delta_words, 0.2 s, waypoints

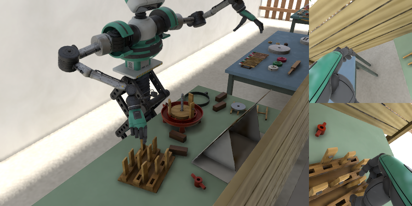R -81 773 975, 1 100 -1, 26 -1 -97, 29, tips 15 16 124, 15 77 125, 6 44 74, -10 41 66, -21 39 59. L 558 502 1642, -1 100 0, -95 -1 31, 96, tips 15 32 111, 21 -125 111, 4 -125 113, -12 -126 108, -30 -122 88. Base. Camera 1695, -2 52 86, 100 3 0

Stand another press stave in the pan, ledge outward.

R left 10 down 6 near 23 cw 14 open 1t500499500i500500500m500500500r500500500l500500500 L right 0t500500500i500500500m500500499r500499500l500500500 B500500500
